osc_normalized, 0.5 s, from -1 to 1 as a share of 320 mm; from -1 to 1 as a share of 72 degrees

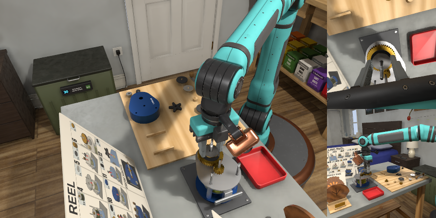R 505 333 973, -1 0 -100, -100 0 1, 41. Camera 750 708 1510, -22 -71 -66, -94 33 -4

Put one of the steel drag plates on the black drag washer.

[-0.002, -0.001, -0.003, 0.000, 0.000, 0.000, 0.00]
